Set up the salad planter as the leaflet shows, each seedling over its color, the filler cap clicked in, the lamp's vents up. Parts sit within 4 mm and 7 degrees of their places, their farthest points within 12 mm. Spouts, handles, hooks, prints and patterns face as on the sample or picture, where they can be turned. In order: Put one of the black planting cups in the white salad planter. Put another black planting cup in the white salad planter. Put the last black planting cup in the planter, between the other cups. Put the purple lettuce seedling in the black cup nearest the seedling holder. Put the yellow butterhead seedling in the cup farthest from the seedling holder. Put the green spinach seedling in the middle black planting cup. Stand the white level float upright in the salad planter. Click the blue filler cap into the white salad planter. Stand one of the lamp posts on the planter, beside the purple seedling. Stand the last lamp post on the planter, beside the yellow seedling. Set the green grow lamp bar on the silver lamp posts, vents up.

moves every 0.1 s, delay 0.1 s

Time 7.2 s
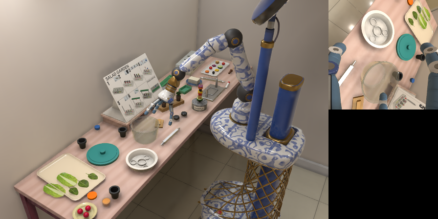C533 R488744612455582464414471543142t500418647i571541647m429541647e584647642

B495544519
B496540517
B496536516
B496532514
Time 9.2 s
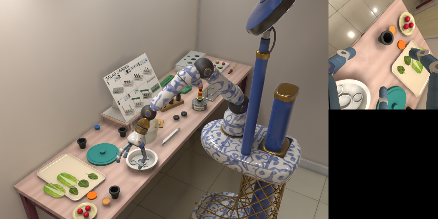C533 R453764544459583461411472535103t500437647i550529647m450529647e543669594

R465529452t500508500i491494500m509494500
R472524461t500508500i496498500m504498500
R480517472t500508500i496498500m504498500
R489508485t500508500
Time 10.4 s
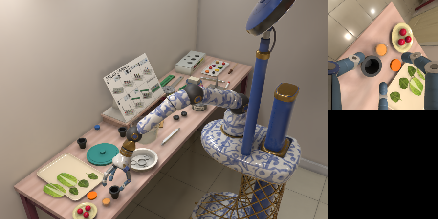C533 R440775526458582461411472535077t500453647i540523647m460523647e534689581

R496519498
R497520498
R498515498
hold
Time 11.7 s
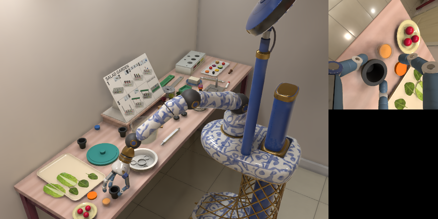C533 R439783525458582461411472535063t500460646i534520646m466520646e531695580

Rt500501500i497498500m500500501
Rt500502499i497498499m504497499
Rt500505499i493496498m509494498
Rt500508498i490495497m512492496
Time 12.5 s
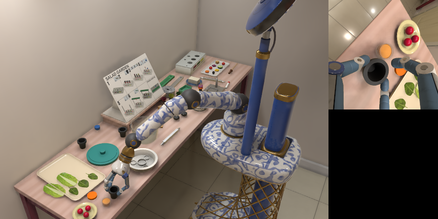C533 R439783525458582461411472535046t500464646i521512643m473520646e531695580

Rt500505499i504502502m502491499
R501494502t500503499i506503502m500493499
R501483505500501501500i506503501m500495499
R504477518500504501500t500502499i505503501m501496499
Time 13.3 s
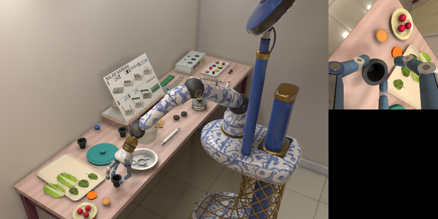C533 R442773543454582465416471545054t500463646i527516646m469519647e537678589

R512483562500512499500t500509498i494496498m510492497
R513482562500512499500t500508498i496498499m508492497
R512482562501512499500t500506499i500500501m505492498
R512483562501512499500t500505499i503502501m503492499
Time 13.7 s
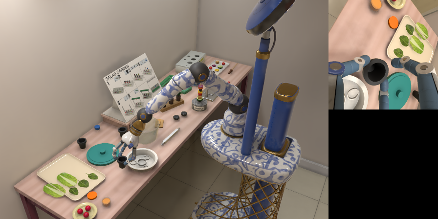C533 R447766568449582473424472559048t500464646i522512644m471519646e544665601

R512483562500513499500t500503499i504503501m501494499
R512482562500513499500i504503501m501495500
R512483562500512499500t500502500i504502501m501496500
R513485561501512499500t500504499i501500500m504495499
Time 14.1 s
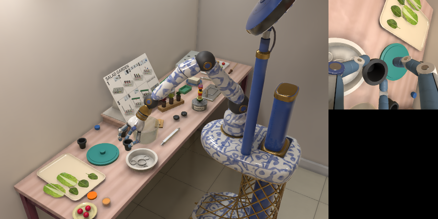C533 R452759594445582483436472571052t500463646i526515645m469518647e551657610

R514487562500512499500t500506499i498498499m507494498
R515489562500512499500
R516492563500512499500
R518495562500512499500i499500500m505493498
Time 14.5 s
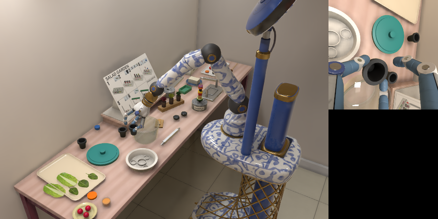C533 R458754620444582492449473581051t500464646i525514645m470519647e558652618

R519497561500512499500t500504499i501501500m504494498e510495512
R520499561500512499500i502501501m503494499
R520500560501512499500i502501501m502495499
R520500561501512499500
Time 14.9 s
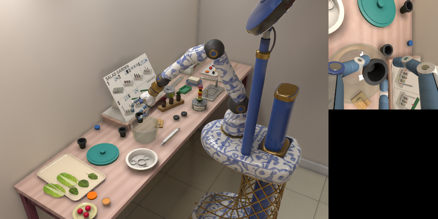C533 R466753645444583501463474589052t500463646i525515645m469519647e562651624

R520500561500512500500m503494499
R520500561500513500500
R520500562500513500500m504494499
R520500561500512499500
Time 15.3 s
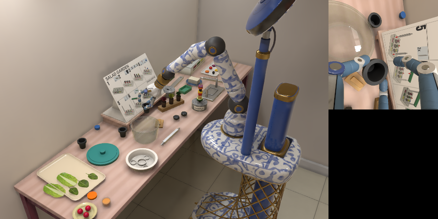C533 R474753671445583511479474594053t500463646i526515646m468518647e563651631

R521501561500512499500
R522501560500512500500
R522500560500512500500
R524500560500512500500
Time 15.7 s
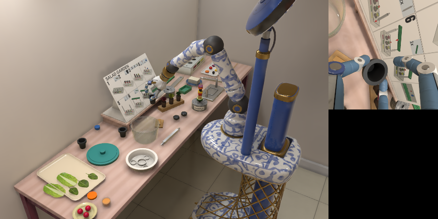C533 R483753697448583519495475597053t500463646i526515646m468518647e562653639

R525499560501512500500
R527499558501512500500
R527499558500512500500e492511518
R527500558500512500500e491513520
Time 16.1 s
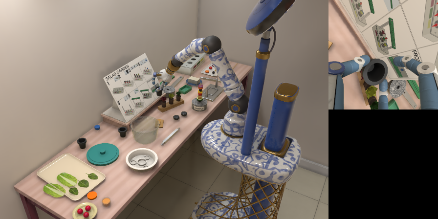C533 R494753722452583528511475596053t500463646i526515646m468518647e560657648

R527500558500512499500
R528500558500512499500
R528500557500512500500
R528500558501512500500
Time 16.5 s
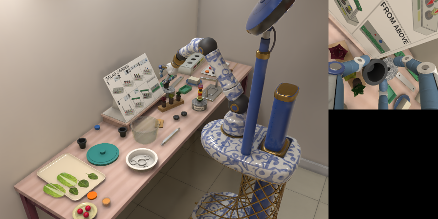C533 R505753746458584534527476593053t500463646i526515646m468518647e556664658

R528500558501513500500
R527500558501512500500
R527500557501512500500
R524500549501510501500
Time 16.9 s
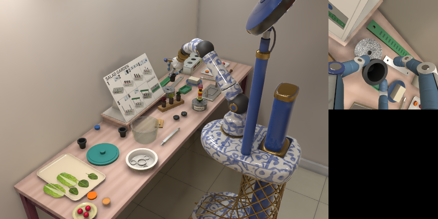C533 R517753770465584541543476587053t500463646i526515646m468518647e556675671

R518499537501508501500
R510499523500505500500
R504499510
R501500503501501500500t500504500m505495499
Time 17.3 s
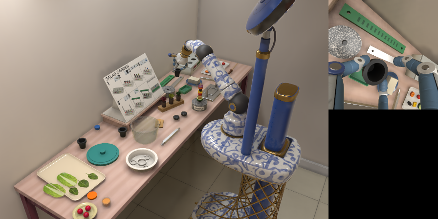C533 R524753784469585544551476582053t500463646i526515646m468518647e557682679

hold
hold
Rt500503499m504496498 B500499500
Ri502501500m503497499 B501494500
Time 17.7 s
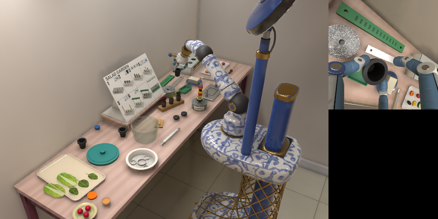C533 R524753784469584544552475582052t500463647i526515646m469518647e557682678

Rt500502499 B502486500
R501500501m502497499 B503478500
Rt500504499i499500500m504495499 B504471500
Rt500507499i496498499m506494498 B506465500
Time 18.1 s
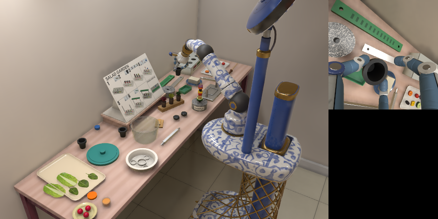C533 R527753790469584545552475582054t500462647i528516646m469519647e560682686

Rt500508498i495497498m508493497 B507459500
Ri496497499 B507453500
Rt500505499i499499500m505493498 B508447500
Rt500504499i502501501m503493499 B508443500
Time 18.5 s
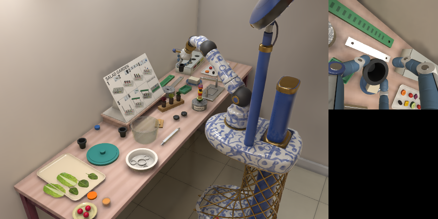C533 R534753807469584545552475582049t500464647i523513644m471519646e568682703

Rt500503499i503502501m502494499 B509440500
Rt500503499i504502501m501495499 B510437500
Rt500503500i503502501m501496500 B510435500
Rt500504499i500501500m503495499 B510434500
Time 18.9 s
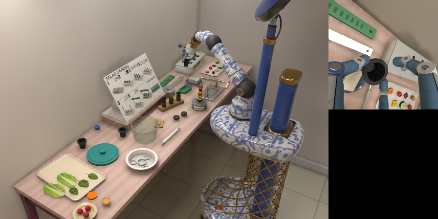C533 R544753830469584545552475582053t500463647i526515646m469518647e578682727

Rt500506499i497499499m506494498 B510434500
Rm507494498 B510435500
Rt500505499m506494498 B509436499
Ri500499500 B509438499
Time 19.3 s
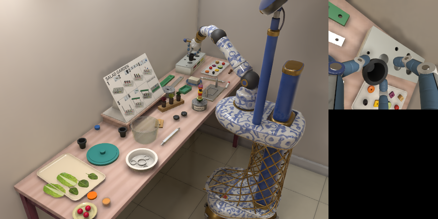C533 R555753855469584545552475582051t500463647i525514645m469519647e590682752

Rt500504499i501500501m504494499 B509442500
Ri502501501m503495499 B508446500
Rt500503499 B507451500
Ri502501500m502495499 B507457500
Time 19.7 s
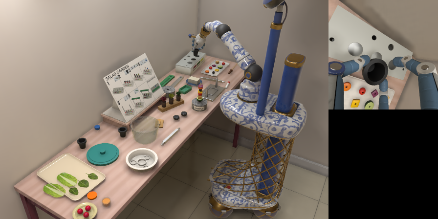C533 R566753877469584545552475582052t500463647i526515646m469519647e599682773

Rm502496499 B506463500
Rt500504499i500501500m503495499 B505469500
Rt500506499i498499499m506494498 B503476500
Rt500507499i496498499m508493498 B502484500
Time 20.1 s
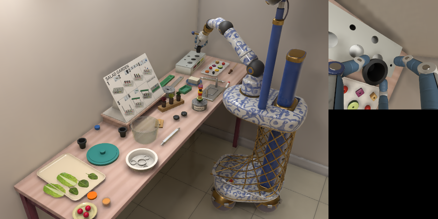C533 R572753891469584545552475582053t500463646i527516646m469518647e605682786

Ri496497499 B501491500
hold
Rt500505499i501500500m505493498
Rt500504499i503502501m502494499
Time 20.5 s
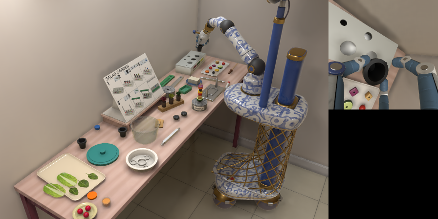C533 R573753894469584545552475582049t500464647i523513645m470519647e606682788

Rt500503499i504502501m502495499
Ri503502501m501496499
Rt500502500i503502501
Rt500503499i501501500m503496499
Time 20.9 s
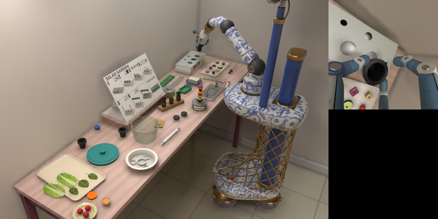C533 R573753894469584545552475582053t500463647i527515646m469519647e606682788

Rt500505499i498499500m505494499
Ri497498499m506494499
Rt500506499i496498499m507493498
R500501500i498499499m506494498
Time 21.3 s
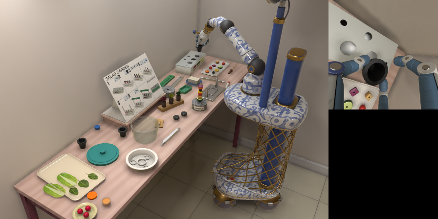C533 R573753894469584545552475582052t500463647i525515646m469518647e606682788

R500506500t500505499i501500500m504495498
R501511501t500504499i502501501m503495499
R501514501t500503499i503502501m502496499
R500514500
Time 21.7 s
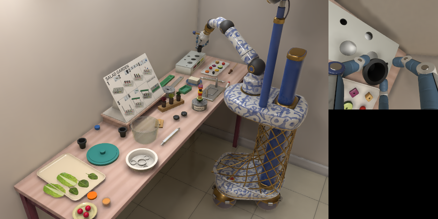C533 R573756894469584545552475582052t500463647i525514646m469519647e606683789

R500509500i502501500m502496499
Rt500504499i500500499m503495499
Rt500505499i498499499m505494498
Rt500506499i496498499m507493498
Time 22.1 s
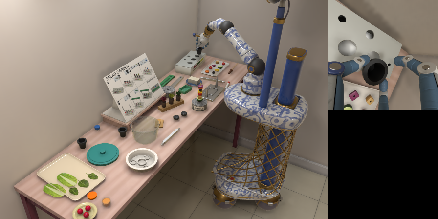C533 R573759894469584545552475582053t500463647i527515645m469519647e606684789

R499501501t500507498i496497499m508492497
R495505506501500500500
R492511511503500500500t500506499i499499500m506493498
R491517512503500499500t500505499i501501501m505493499
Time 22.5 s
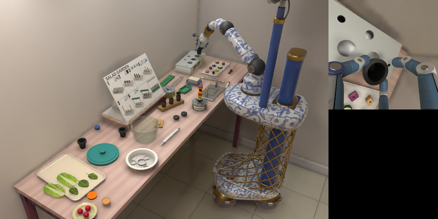C533 R572761896469584545552475582049t500464646i523513644m470519646e605687791

R493520510503500499500i502502501m504494499
R496520505t500504499i502502501m503494499
R499520502t500503499i503502500m502495499
R500519500i503502501m502496500
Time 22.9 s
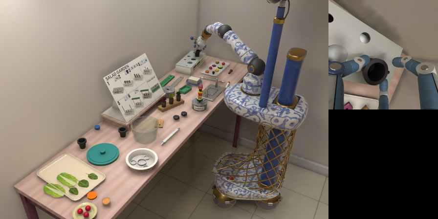C533 R570769899470583548551471581051t500463647i525514645m470518647e604693793

R500517500
R500510500t500506499i499499499m505494498
Ri497498499m507493498
hold
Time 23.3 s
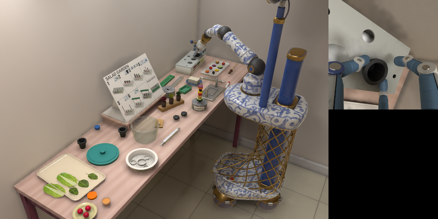C533 R570775900470582548552471581052t500463646i526515646m469518647e604695794

hold
Rm505494498
Rt500504499i501500500m503496499
Rt500501500i501500500m501499500
Rt500499500m499500500
Rt500498500i501501500m499500500
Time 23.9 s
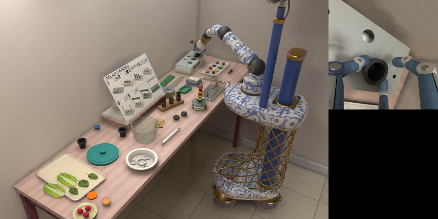C533 R570774900470582548552471581052t500463647i525514645m469519647e604695794

Rt500498500i502502500m498500500
Rt500498500i503502500m498501500
Rt500495500i507504501m495503500
Rt500494500i510506501m495503500
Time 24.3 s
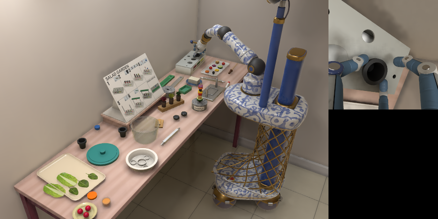C533 R570774900470582548552471581057t500460647i527516645m467520647e604695794

Rt500497500i509505501
hold
Ri503502501m499500500
hold
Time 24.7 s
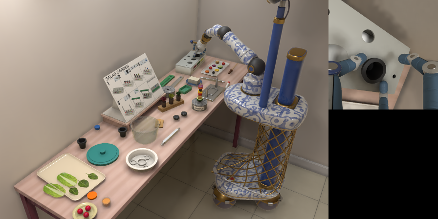C533 R570774899470582548552472581070t500457647i537522647m463522647e604695794

Ri501501500
Ri501500500
hold
R500498499t500497500i503501500m498501500
R500489496t500495500i503502500m497502500
R499479489500498500500t500496500i503502500
R493477471500494500500t500498500
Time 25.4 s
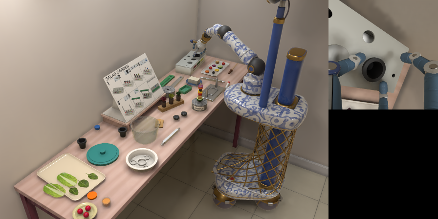C533 R569770898470582548551471581076t500453647i540523647m461523647e604691792

R485481452501490500500
R479483440501488500500
R479484437501487500500e506458465
R479485437500487500500
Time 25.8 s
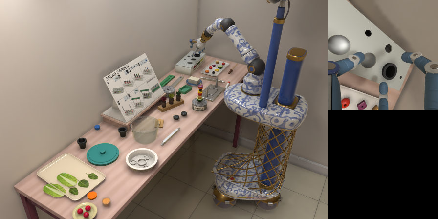C533 R562763875462581545538470587077t500453647i540523647m460524647e606673779

R478485437500487501500
R478485436500486501500
R479485437500486501500
R478485437500486501500
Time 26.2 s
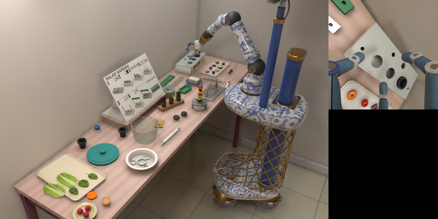C533 R553757849453580538521469593077t500453647i541523647m460524647e612659766

R477485437500487501500
R478485437500487501500
R478485437500486501500
R479486437500486501500
